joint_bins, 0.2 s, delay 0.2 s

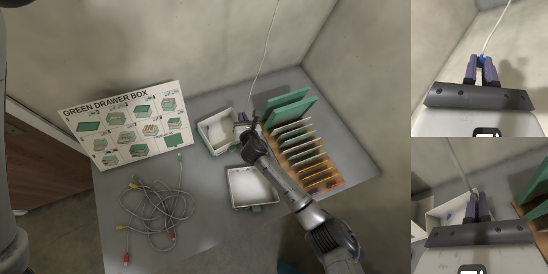R joints 35 17 -62 79 -23 -30 -112, 628 -11 136, 87 38 -31, 40 -92 0, 3. L joints 129 4 -97 43 113 -81 -131, 649 0 774, 49 -28 -83, -2 94 -33, 14. Torso joints 577. Base. Head 17 66. Camera 217 17 803, 39 12 -91, 29 -96 0

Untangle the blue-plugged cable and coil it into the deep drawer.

129 112 135 101 111 141 136 2 122 128 126 119 131 123 132 0 128 128 128 128 128 128
